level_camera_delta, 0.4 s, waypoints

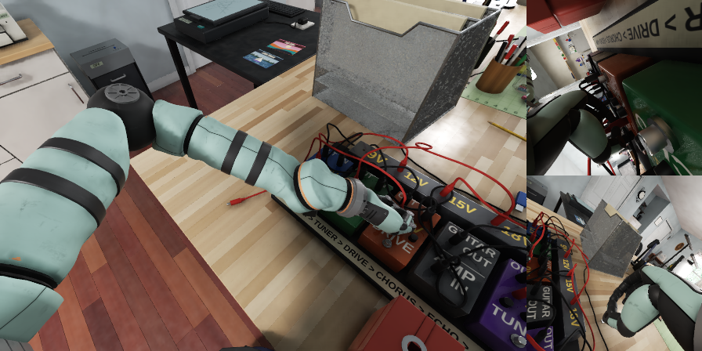R 422 276 126, -11 96 24, 6 -23 97, 0, tips 14 34 90, 16 44 91, 6 37 57. L 230 402 231, 73 44 52, -57 -3 82, 0, tips 13 -32 90, 15 -50 93, 5 -38 52. Base. Head 16 38. Camera 479, -5 78 63, 100 7 0

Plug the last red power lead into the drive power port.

R500500500t500501500i500498499m500500500 L499500500500500500502t500503500i500497500m500500500 B500500500 E499500
